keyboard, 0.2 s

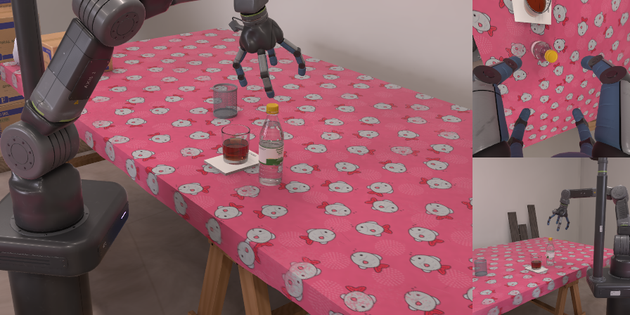R 87 461 1485, 28 94 22, 96 -25 -16, 125, tips 0 -70 147, 71 0 147, 0 71 146, -70 0 147. Camera 770, 0 41 91, 100 -1 0

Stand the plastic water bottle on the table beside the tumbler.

esc
